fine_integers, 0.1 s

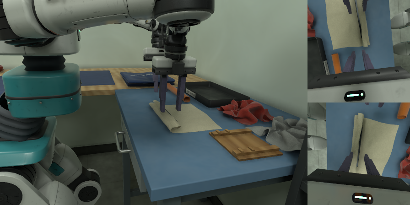R 419 -128 864, 1 8 -100, 100 -5 0, 45. L 447 47 881, -1 -23 -97, -100 6 0, 27. Base. Camera 163 -716 1087, 30 90 -31, 95 -31 3
41928,-12799,86393,-22375,-21279,-888,4543,44710,4692,88065,20370,-21584,2335,2728,0,0,0

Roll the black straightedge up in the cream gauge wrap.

41416,-11112,86197,-22613,-21503,-304,4543,44775,7049,88361,20300,-21508,2445,2728,-1,-4,-1
